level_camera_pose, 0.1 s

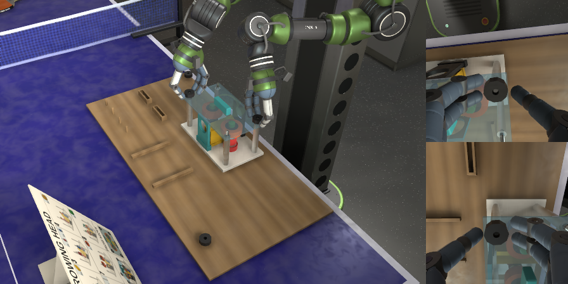R -51 756 1075, 2 100 2, 79 -2 62, 34, tips 0 -26 145, 12 25 146, -12 25 147. L 138 755 959, -1 100 0, 36 1 -93, 34, tips 0 26 145, 12 -25 146, -12 -25 146. Base. Camera 901, 1 66 75, 100 -2 0
R487689519502600502579498562034t500500500i500500500m500500500 L535689490499600500536501407034t500500500i500500500m500500500 B500500500

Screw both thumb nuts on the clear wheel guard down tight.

R487689518500600500557500582025t500504500i500496500m500494499 L535689490500600500563500422025t500496500i500504500m500505500
